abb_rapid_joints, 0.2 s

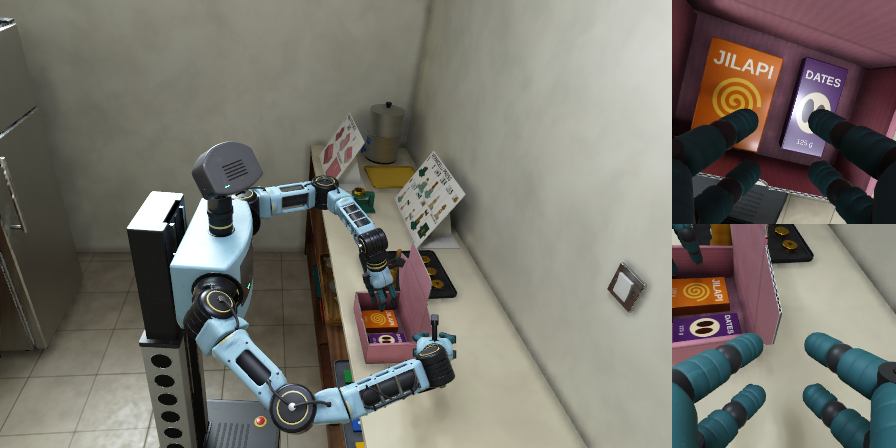R joints 63 43 -46 72 110 -71 21, 619 -159 223, 25 81 -52, 97 -17 19, 24, tips 19 -20 131, 19 20 131, -19 20 131, -19 -20 131. L joints 92 32 -91 100 -102 82 2, 520 76 144, 26 -4 -96, 37 -92 14, 29, tips 19 22 131, 19 -23 131, -19 -23 131, -19 24 131. Torso joints 662. Base. Camera 282 -998 1093, 5 84 -53, 100 -1 9
T_ROB_R: MoveAbsJ [62.9,42.6,-46.1,72.3,110.1,-70.6,20.5], vmax, fine, tool0;
T_ROB_R: g_MoveTo 23.7;
T_ROB_R: Set_thumb [18.6,-19.8,131.3];
T_ROB_R: Set_index [18.6,20.0,131.2];
T_ROB_R: Set_middle [-18.6,20.0,131.2];
T_ROB_R: Set_ring [-18.6,-20.0,131.1];
T_ROB_L: MoveAbsJ [92.2,31.8,-91.1,99.7,-101.7,82.0,2.0], vmax, fine, tool0;
T_ROB_L: g_MoveTo 28.7;
T_ROB_L: Set_thumb [18.6,21.9,131.0];
T_ROB_L: Set_index [18.6,-23.0,130.9];
T_ROB_L: Set_middle [-18.6,-22.9,130.8];
T_ROB_L: Set_ring [-18.6,23.9,130.8];
Set_torso [661.7];
Set_base [0.0,0.0,0.0];

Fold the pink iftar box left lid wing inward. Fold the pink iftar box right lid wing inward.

T_ROB_R: g_MoveTo 23.3;
T_ROB_R: Set_thumb [18.6,-19.9,131.3];
T_ROB_R: Set_index [18.6,19.7,131.5];
T_ROB_R: Set_middle [-18.6,19.7,131.5];
T_ROB_R: Set_ring [-18.6,-19.7,131.5];
T_ROB_L: MoveAbsJ [94.0,42.9,-87.3,103.9,-98.7,84.1,14.6], vmax, fine, tool0;
T_ROB_L: g_MoveTo 22.3;
T_ROB_L: Set_thumb [18.6,18.4,130.5];
T_ROB_L: Set_index [18.6,-18.0,130.4];
T_ROB_L: Set_middle [-18.6,-18.7,130.3];
T_ROB_L: Set_ring [-18.6,18.9,130.3];
